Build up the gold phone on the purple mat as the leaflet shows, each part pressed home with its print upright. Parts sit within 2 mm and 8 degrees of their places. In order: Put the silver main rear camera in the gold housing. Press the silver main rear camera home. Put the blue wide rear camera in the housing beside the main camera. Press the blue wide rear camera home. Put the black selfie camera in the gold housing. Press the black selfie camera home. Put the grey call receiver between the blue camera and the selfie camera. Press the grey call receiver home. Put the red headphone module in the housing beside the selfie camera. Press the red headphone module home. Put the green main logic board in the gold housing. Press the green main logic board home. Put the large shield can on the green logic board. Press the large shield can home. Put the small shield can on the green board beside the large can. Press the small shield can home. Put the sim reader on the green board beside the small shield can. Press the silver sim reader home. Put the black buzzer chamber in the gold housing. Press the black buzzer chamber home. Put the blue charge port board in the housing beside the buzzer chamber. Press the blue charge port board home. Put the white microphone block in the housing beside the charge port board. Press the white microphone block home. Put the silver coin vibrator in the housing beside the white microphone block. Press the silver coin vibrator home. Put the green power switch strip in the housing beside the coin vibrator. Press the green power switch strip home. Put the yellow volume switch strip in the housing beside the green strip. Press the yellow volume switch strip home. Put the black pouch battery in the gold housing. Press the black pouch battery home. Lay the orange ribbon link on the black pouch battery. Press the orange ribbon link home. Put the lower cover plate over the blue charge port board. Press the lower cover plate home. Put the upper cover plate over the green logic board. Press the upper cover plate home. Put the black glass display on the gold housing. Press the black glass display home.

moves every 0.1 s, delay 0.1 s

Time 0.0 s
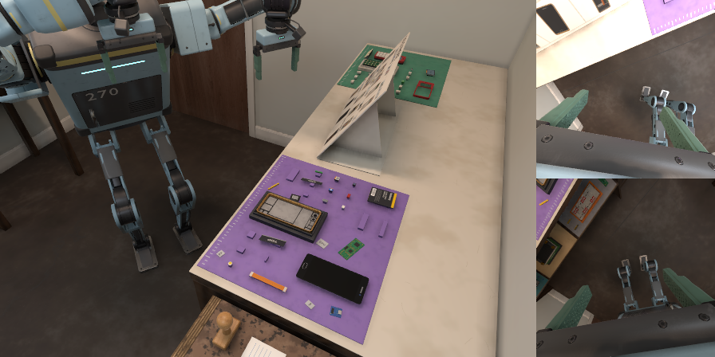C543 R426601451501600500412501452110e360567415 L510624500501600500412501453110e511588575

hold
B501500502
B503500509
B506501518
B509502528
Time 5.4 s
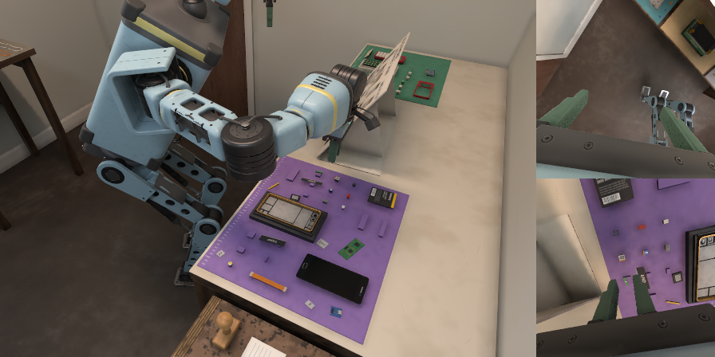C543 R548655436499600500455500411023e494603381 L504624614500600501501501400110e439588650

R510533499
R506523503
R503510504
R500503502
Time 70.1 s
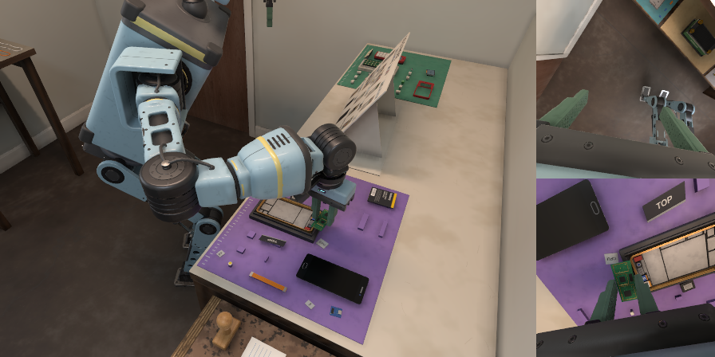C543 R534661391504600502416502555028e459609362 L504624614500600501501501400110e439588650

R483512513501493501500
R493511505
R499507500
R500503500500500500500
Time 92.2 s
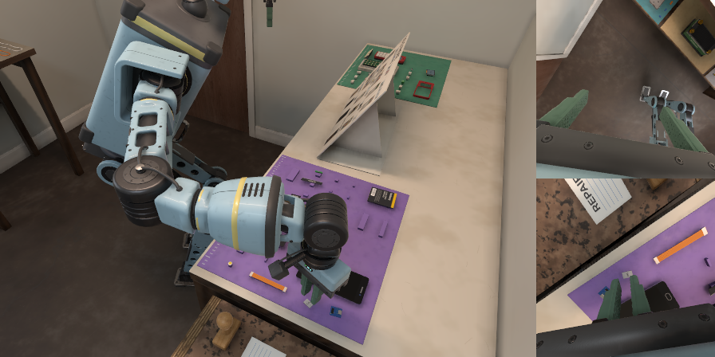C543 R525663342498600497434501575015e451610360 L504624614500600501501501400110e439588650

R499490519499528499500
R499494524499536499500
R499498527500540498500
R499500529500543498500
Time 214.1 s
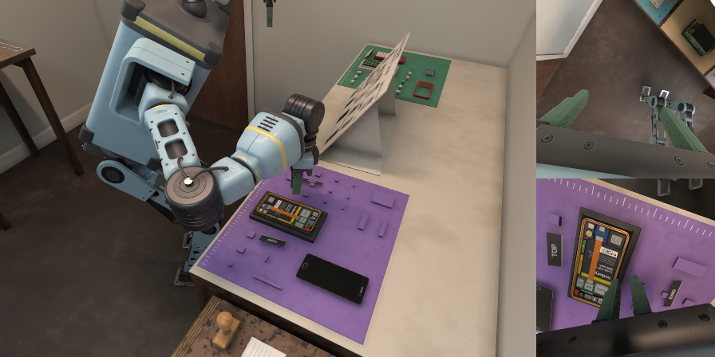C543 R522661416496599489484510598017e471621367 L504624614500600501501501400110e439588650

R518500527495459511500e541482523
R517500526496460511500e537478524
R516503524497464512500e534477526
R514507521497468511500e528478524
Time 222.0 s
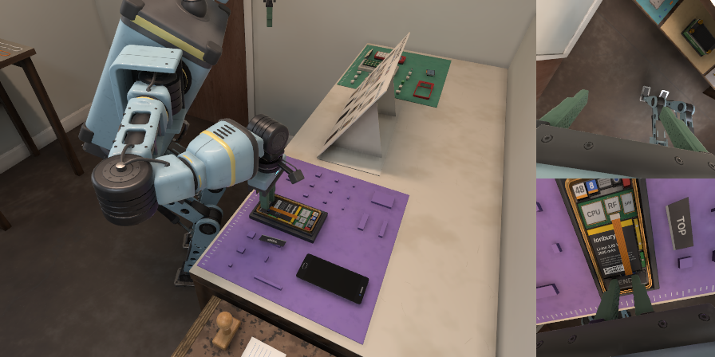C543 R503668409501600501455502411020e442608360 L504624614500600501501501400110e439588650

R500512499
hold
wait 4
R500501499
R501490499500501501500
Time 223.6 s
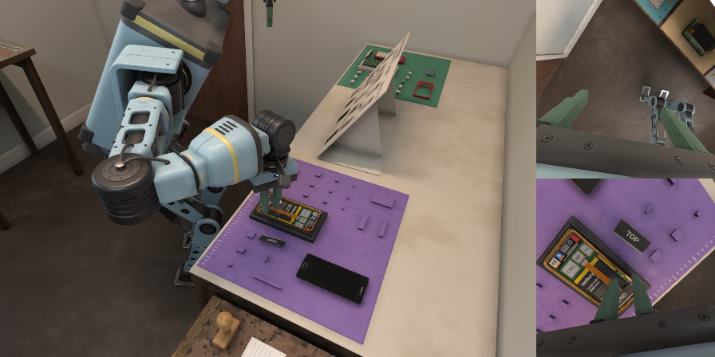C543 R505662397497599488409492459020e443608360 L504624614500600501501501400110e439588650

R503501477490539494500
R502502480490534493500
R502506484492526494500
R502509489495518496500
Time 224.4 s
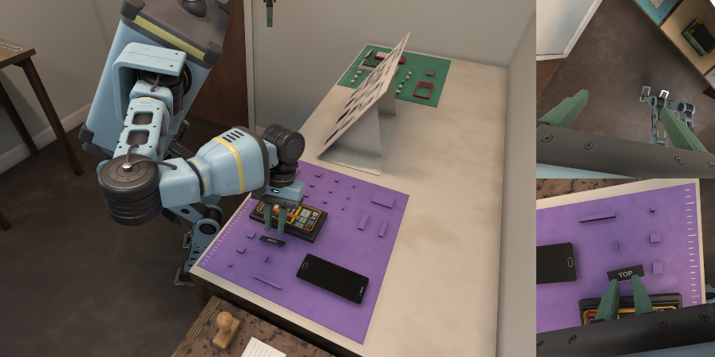C543 R507665384493596471406504534020e445608360 L504624614500600501501501400110e439588650

R500504499500500500540
R499507497500500500540
R499508497500500500540
R499508498500500500528
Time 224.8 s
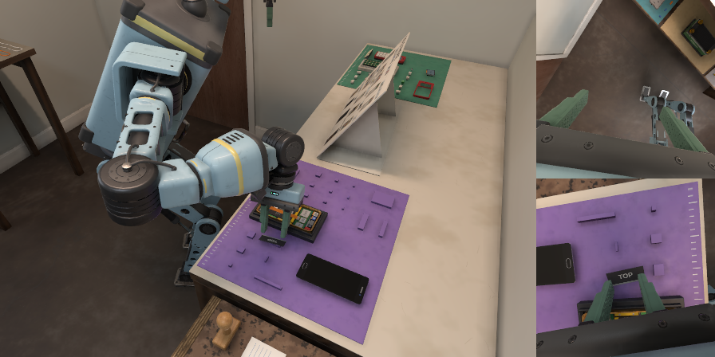C543 R507667383493595471406504534045e444608360 L504624614500600501501501400110e439588650

R499508498
R500508497
R500506498
R499505499
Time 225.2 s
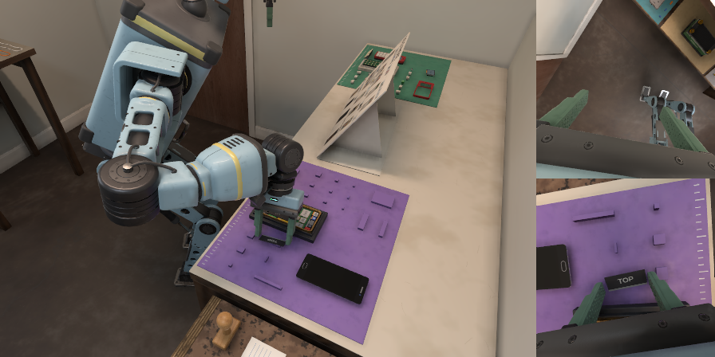C543 R507671382493595471406504534066e444609360 L504624614500600501501501400110e439588650

hold
hold
hold
R501500500500500500493
hold
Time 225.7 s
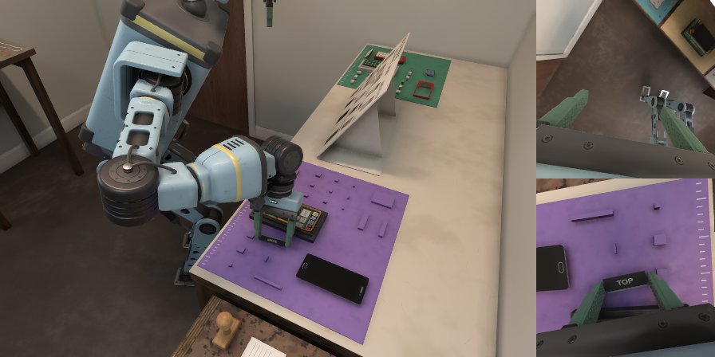C543 R506672382493595471406504534066e444609360 L504624614500600501501501400110e439588650

R500500500
hold
R500497500
R500492500
R500484500
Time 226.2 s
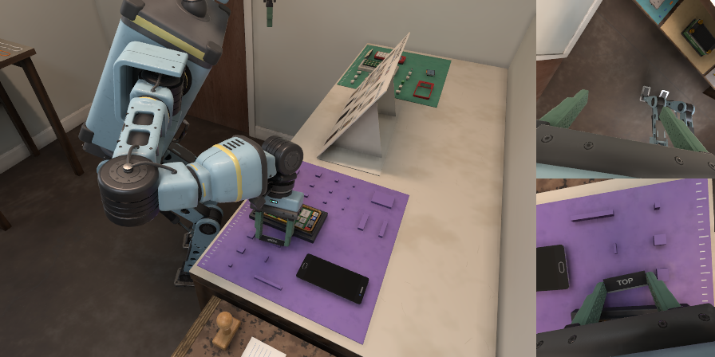C543 R507671382493595471406504534061e444609360 L504624614500600501501501400110e439588650

R500477500
R501479501501497501500
R504488504503491503500
R509495507506482505500
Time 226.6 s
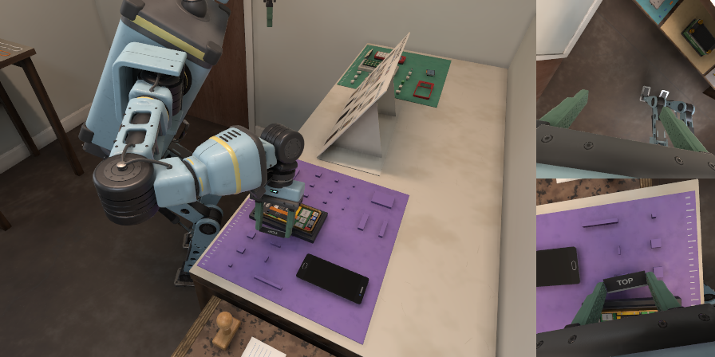C543 R507663382494596471405503532061e443608360 L504624614500600501501501400110e439588650

R513499510509473507500
R516500513510466508500
R518500515512460507500
R519501515513458506500
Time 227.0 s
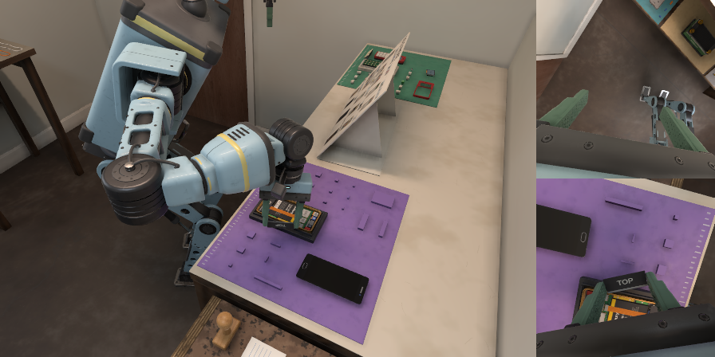C543 R512662387494598480400492494061e448608360 L504624614500600501501501400110e439588650

R520501515512457504500
R520500515512458503500
R518500514511462502500
R514502511509469500500e511500502
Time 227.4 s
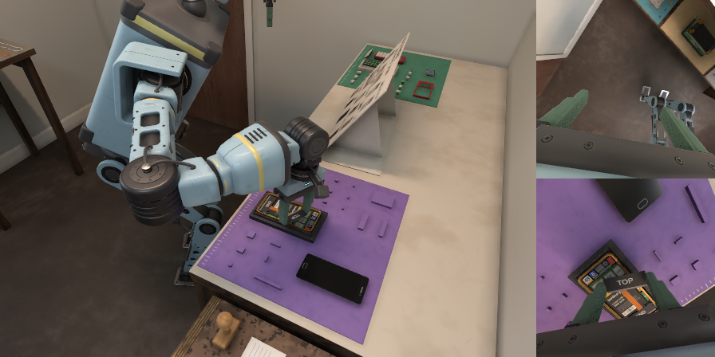C543 R521662394495600495425493434061e454610361 L504624614500600501501501400110e439588650

R510504508507477499500e506498501
R506506504504486499500
R502508501
R500507500500499500500
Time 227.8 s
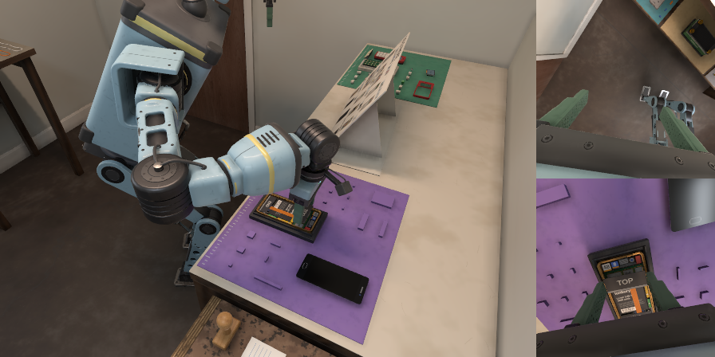C543 R525663397496600504454501411061e458610362 L504624614500600501501501400110e439588650

hold
R500501500
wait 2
R500501500
R500503500
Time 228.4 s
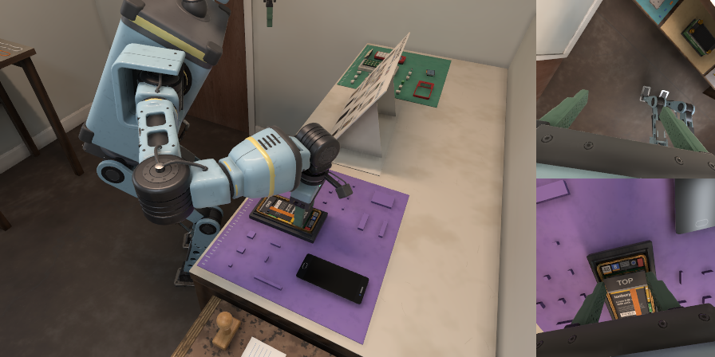C543 R526665397496600504455501411061e458610362 L504624614500600501501501400110e439588650

R499504500
R499503500
R500502500
hold
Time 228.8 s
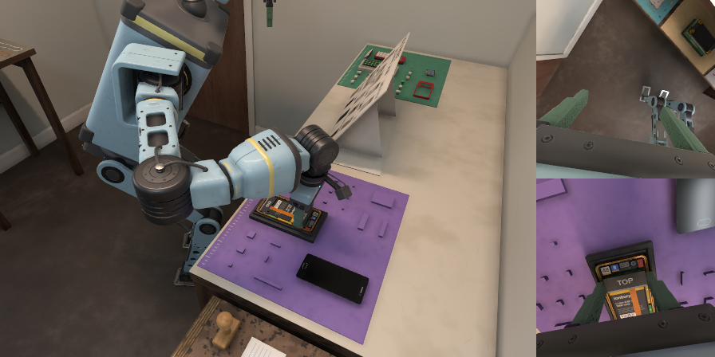C543 R525666397496600504455501411061e458610362 L504624614500600501501501400110e439588650

hold
hold
R500498500
R500497501
R500499501
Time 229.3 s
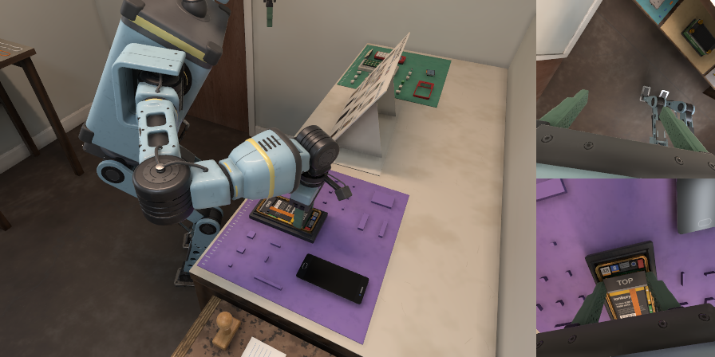C543 R525666397496600504455501411061e458610362 L504624614500600501501501400110e439588650

R500502500
hold
hold
hold
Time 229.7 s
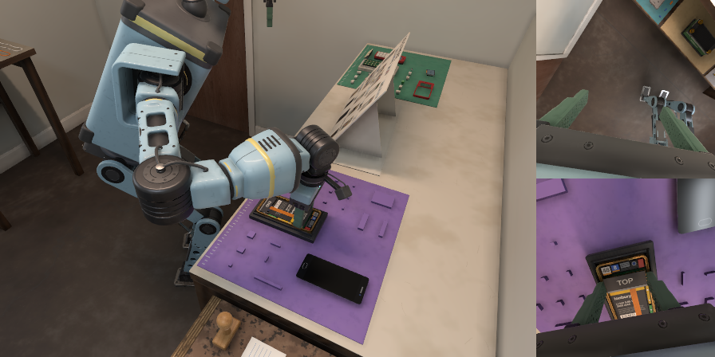C543 R525667397496600504455501411061e458611362 L504624614500600501501501400110e439588650

R500500500500500500505
hold
hold
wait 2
R500498500
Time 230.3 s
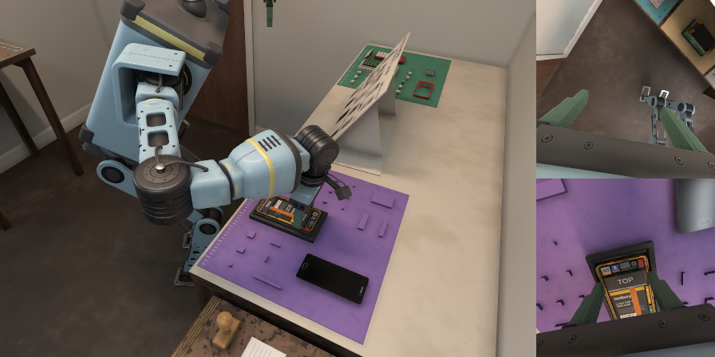C543 R525667397496600504455501411066e458611362 L504624614500600501501501400110e439588650

R500497500
hold
hold
hold
R500500500500500500460
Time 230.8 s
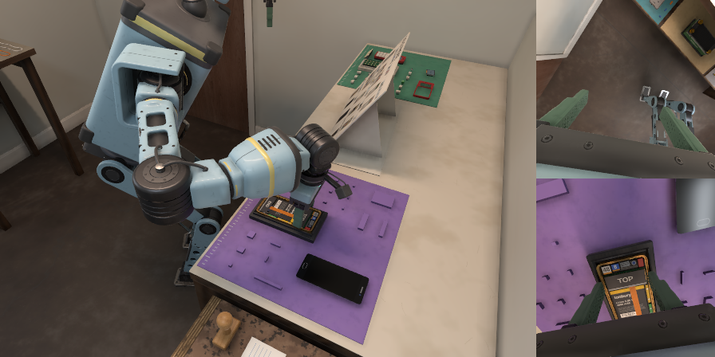C543 R525666397496600504455501411066e458610362 L504624614500600501501501400110e439588650

R500500500500500500460
R500500500500500500463
hold
hold
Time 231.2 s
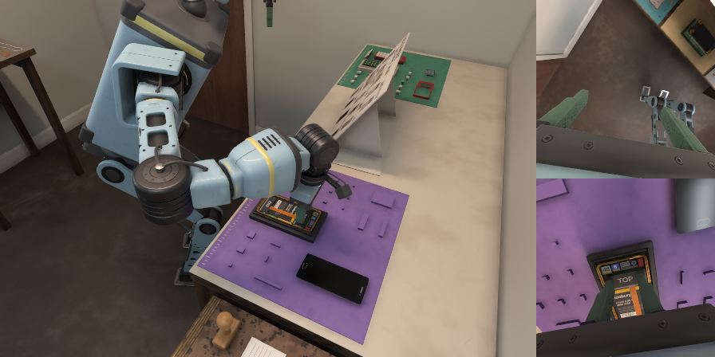C543 R525666397496600504455501411028e458610362 L504624614500600501501501400110e439588650

hold
R500503500499500499500
R500507500498500496500
R499510500498500495500
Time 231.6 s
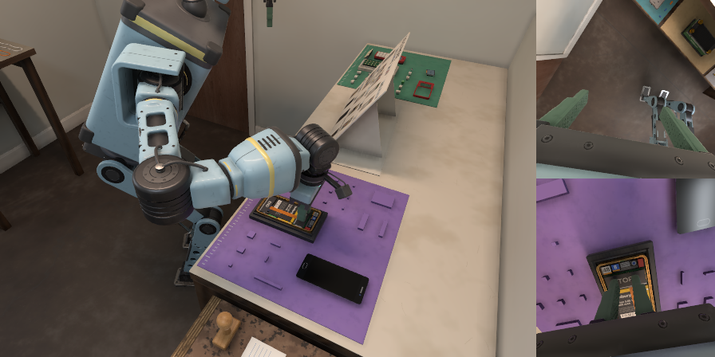C543 R525666397496600503455501411020e458610362 L504624614500600501501501400110e439588650

R499511500
R499514500
R499513500500500501500
hold
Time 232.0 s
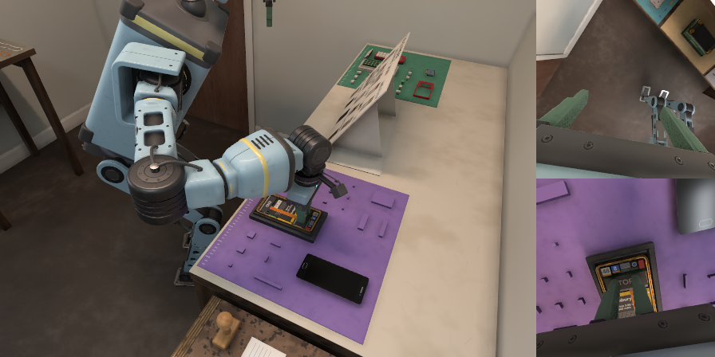C543 R525668397502600501455502411020e456610361 L504624614500600501501501400110e439588650

hold
hold
R499501500
R500490498
R503483491
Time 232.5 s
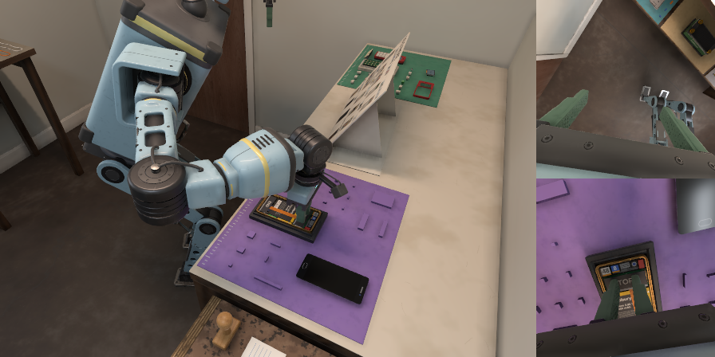C543 R525667397501600501455501411020e456611361 L504624614500600501501501400110e439588650

R506482482
R511487468
R514491457500500501500
R515495452
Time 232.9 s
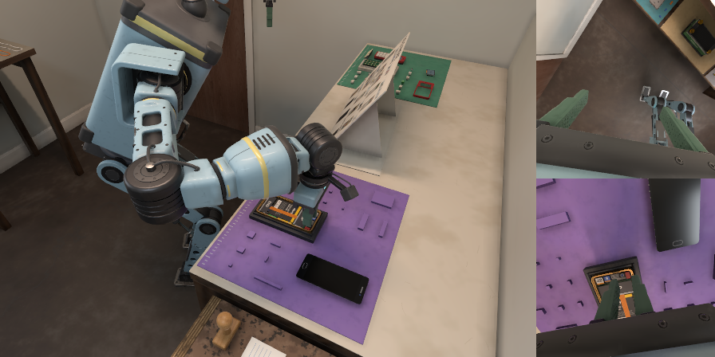C543 R529660387501600501455501411020e455609361 L504624614500600501501501400110e439588650

R515499453
R516505453
R515509455500499500500
R512511463
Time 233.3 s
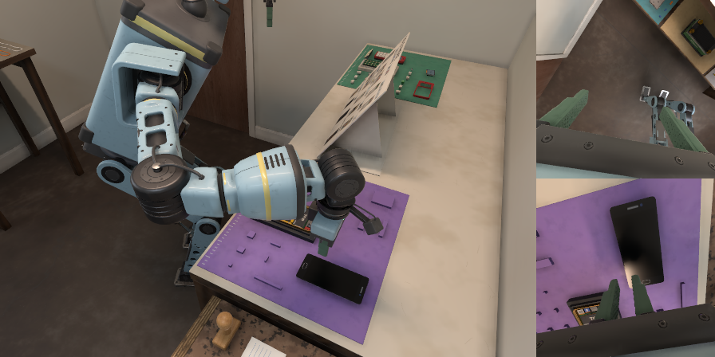C543 R536661366500600502455501411020e458610362 L504624614500600501501501400110e439588650

R508512475499500500500
R504508488
hold
hold
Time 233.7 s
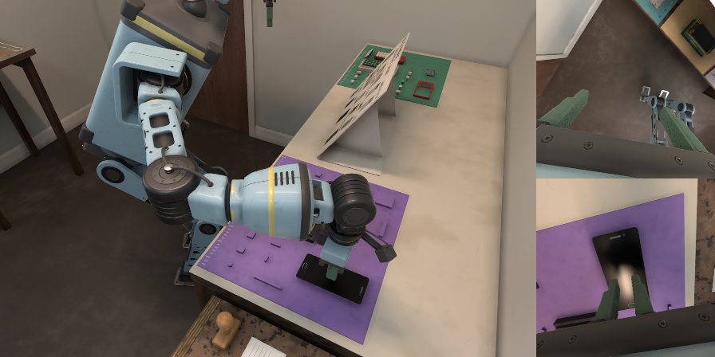C543 R539665356500600501455501411020e462611363 L504624614500600501501501400110e439588650

R500500499
R500500499
R500500500500500500540
R500502501500500500540
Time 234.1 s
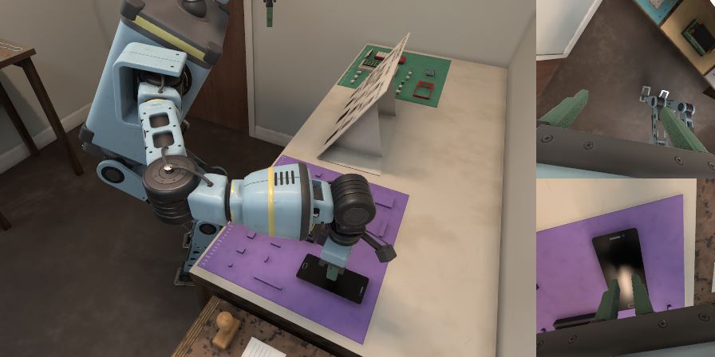C543 R539665356500600501455501411021e462611363 L504624614500600501501501400110e439588650

R500505501500500500540
R500507500500501500537
R500506500
R500506500
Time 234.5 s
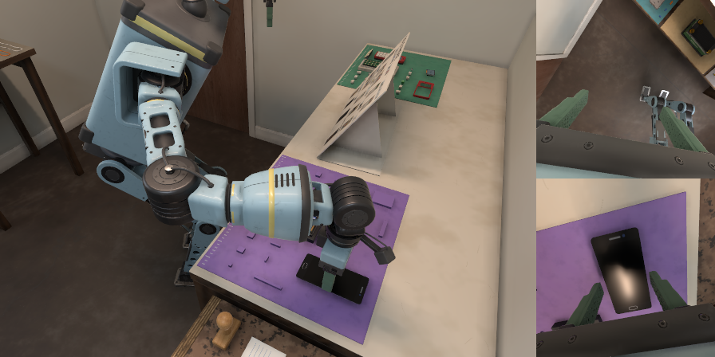C543 R539667356500600501454501411078e462612363 L504624614500600501501501400110e439588650

R500506500e501498500
R500506500e501497500
R500506500
R500506500
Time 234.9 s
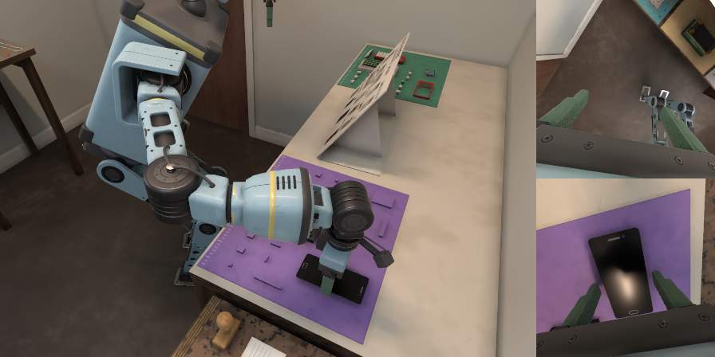C543 R539669356500600501454501411079e462611363 L504624614500600501501501400110e439587650

R500505500
hold
hold
R500500500
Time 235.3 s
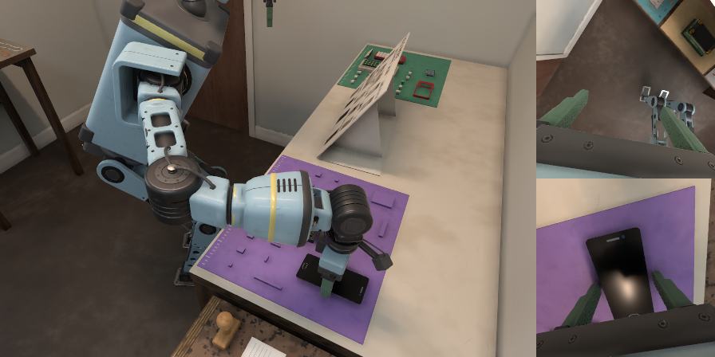C543 R539671357500600501454501411079e462612363 L504624614500600501501501400110e439588650

hold
R500500500500500500487
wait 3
R500499500
R500494500
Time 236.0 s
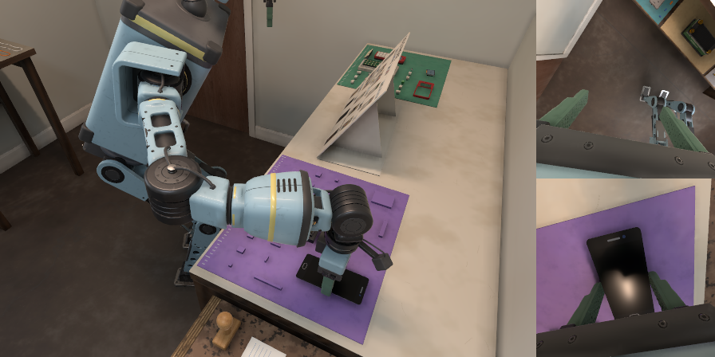C543 R539671356500600501454501411069e462612363 L504624614500600501501501400110e439587650

R500488500
R500481500
R499476502
R495479510
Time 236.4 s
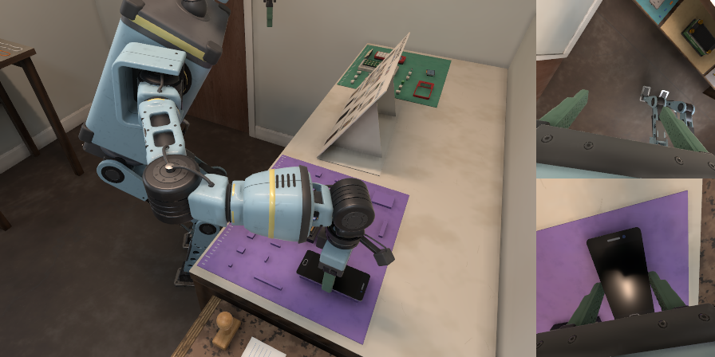C543 R539666356500600501455501411069e462611363 L504624614500600501501501400110e439587650

R490485521
R483492536
R477498547
R475500552
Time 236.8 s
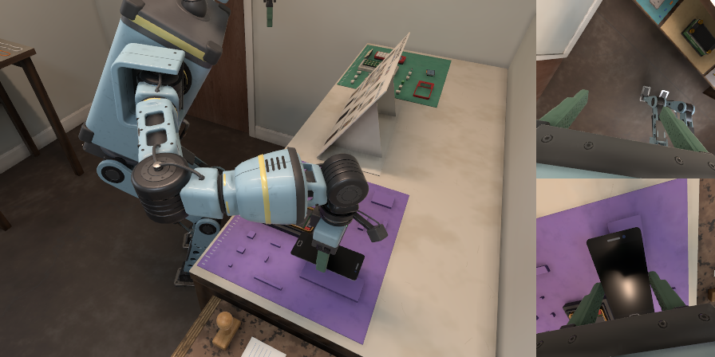C543 R534659366500600501455501411069e457609362 L504624614500600501501501400110e439587650

R475500553
R475500553
R475501551
R480504541
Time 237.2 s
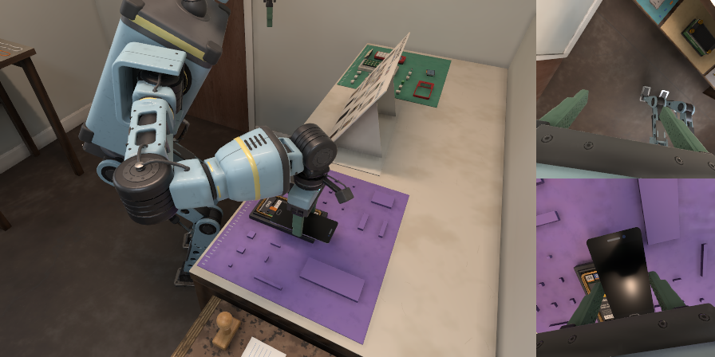C543 R523659389500600501455501411069e451608360 L504624614500600501501501400110e439587650

R486508528501499501500
R493513514
R498517504
R500514501
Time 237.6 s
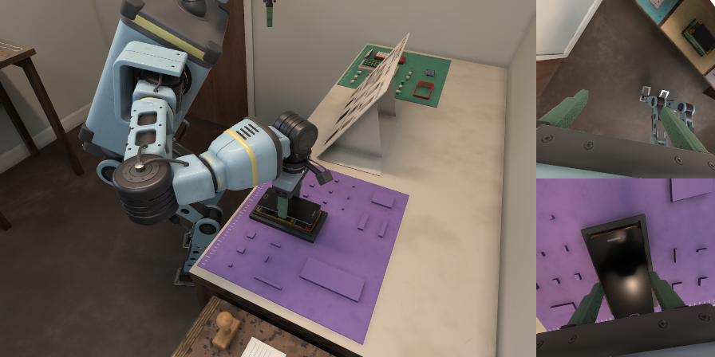C543 R517662402499600501455501411069e451609360 L504624614500600501501501400110e439587650

R501508500
R500504500
R500501500
hold
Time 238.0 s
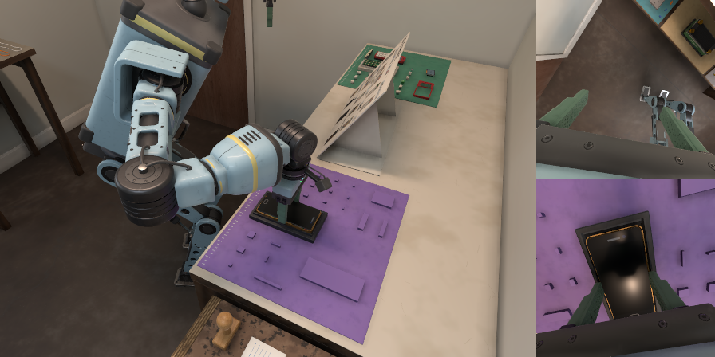C543 R517667402499600502455501411069e451610360 L504624614500600501501501400110e439587650

hold
R500500500500500500505
hold
hold
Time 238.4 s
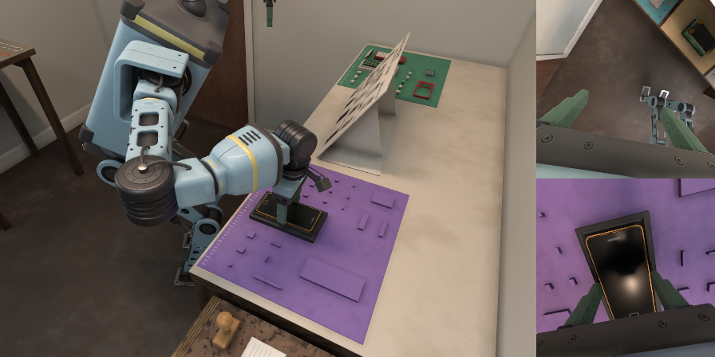C543 R517667402499600502455501411074e451610360 L504624614500600501501501400110e439587650

hold
R500499500
R500496500
R500496500
R500498500
hold
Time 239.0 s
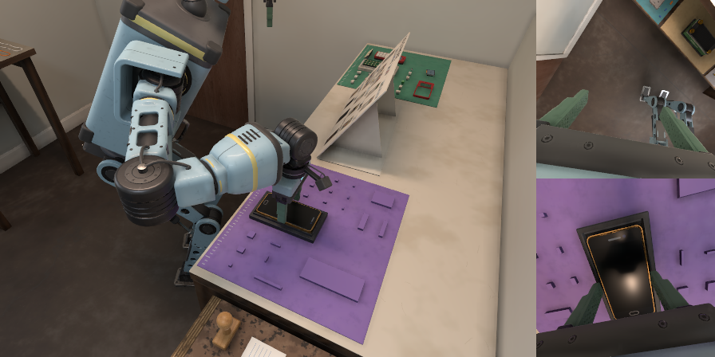C543 R517666402499600502455501411074e451609360 L504624614500600501501501400110e439587650

hold
R500500500500500500460
R500500500500500500460
R500500500500500500460
